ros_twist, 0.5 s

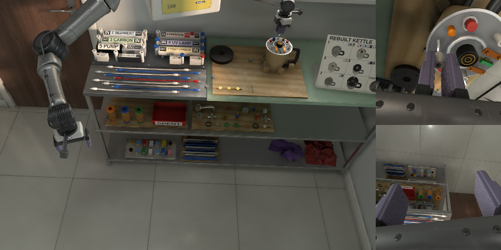R 491 -539 365, 0 0 -100, 0 -100 0, 94. L -101 602 238, 0 0 -100, 100 -5 0, 13. Base. Camera 1278 -337 1456, -57 17 -80, 26 97 2

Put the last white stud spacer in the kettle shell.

right_twist: {linear: {x: 0.000, y: 0.000, z: 0.000}, angular: {x: 0.00, y: 0.00, z: 0.00}}
right_gripper: {position: 0.094}
left_twist: {linear: {x: -0.001, y: 0.002, z: -0.010}, angular: {x: 0.00, y: 0.00, z: 0.00}}
left_gripper: {position: 0.009}
cmd_vel: {linear: {x: 0.000, y: 0.000}, angular: {z: 0.000}}
